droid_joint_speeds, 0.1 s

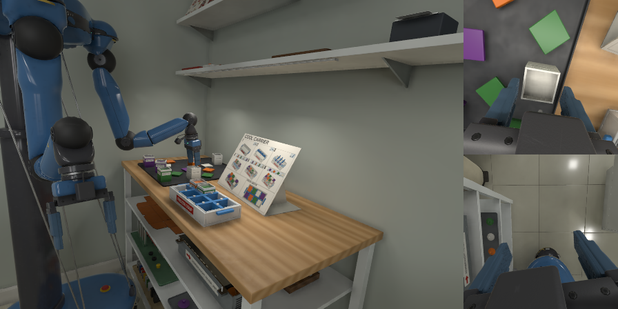R joints 50 -6 128 0 -104 0, 309 -488 925, 20 -24 -95, -76 -65 0, 94. L joints 14 9 107 -3 -109 17, 491 325 899, 12 8 -99, 53 -85 0, 63. Torso joints 700. Base. Camera 563 -1026 1232, 9 97 -20, 99 -8 6

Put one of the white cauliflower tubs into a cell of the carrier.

[0.00, 0.00, 0.00, 0.00, 0.00, 0.00, 0.00, 0.01, -0.05, -0.19, 0.02, 0.20, 0.01, 0.22, 0.000, 0.000, 0.000, 0.00]
